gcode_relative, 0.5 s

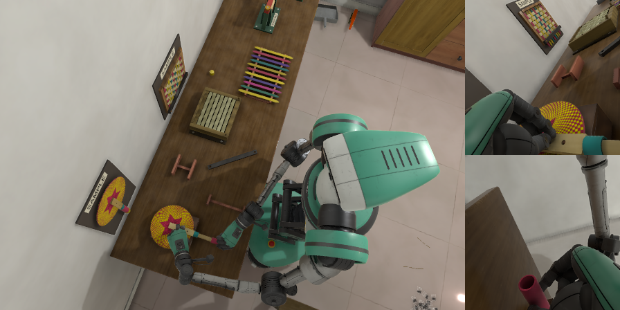R 404 222 55, 62 20 -76, 12 93 34, 9, tips 16 29 124, 16 60 125, 7 45 63, -11 43 56, -22 42 51. L 574 200 68, 19 -38 -90, -40 81 -43, 0, tips 17 -51 122, 25 -54 126, 6 -48 123, -10 -43 56, -22 -42 51. Base. Camera 406 316 1413, 0 -35 -94, -99 -15 5

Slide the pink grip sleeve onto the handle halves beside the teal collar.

T1 G91 G1 X29.5 Y-5.8 Z-0.8 A0.0 B0.0 C0.0 S0.0
